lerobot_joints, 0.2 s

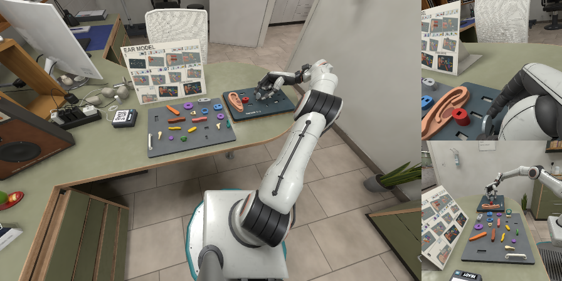R joints 31 56 50 19 113 -88, 702 -132 64, -33 65 -68, 88 48 3, 17, tips 22 39 177, 21 91 178, 10 64 92, -14 60 82, -31 58 74. Torso joints 297. Camera 13 155 602, 56 0 -83, 0 -100 0
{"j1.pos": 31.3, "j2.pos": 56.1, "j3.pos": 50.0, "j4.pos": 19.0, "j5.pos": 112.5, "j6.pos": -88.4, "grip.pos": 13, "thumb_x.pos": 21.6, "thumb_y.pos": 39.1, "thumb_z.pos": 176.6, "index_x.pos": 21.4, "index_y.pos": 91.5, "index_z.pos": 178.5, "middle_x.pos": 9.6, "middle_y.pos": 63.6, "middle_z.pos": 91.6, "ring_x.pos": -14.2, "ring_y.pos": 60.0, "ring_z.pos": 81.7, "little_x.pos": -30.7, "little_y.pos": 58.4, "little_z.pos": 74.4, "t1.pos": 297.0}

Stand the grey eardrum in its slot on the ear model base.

{"j1.pos": 31.4, "j2.pos": 56.0, "j3.pos": 50.8, "j4.pos": 19.3, "j5.pos": 112.1, "j6.pos": -88.7, "grip.pos": 2, "thumb_x.pos": 22.4, "thumb_y.pos": 45.5, "thumb_z.pos": 175.6, "index_x.pos": 22.3, "index_y.pos": 84.6, "index_z.pos": 177.1, "middle_x.pos": 9.5, "middle_y.pos": 63.3, "middle_z.pos": 92.0, "ring_x.pos": -14.6, "ring_y.pos": 59.6, "ring_z.pos": 81.6, "little_x.pos": -30.0, "little_y.pos": 58.0, "little_z.pos": 74.8, "t1.pos": 297.1}
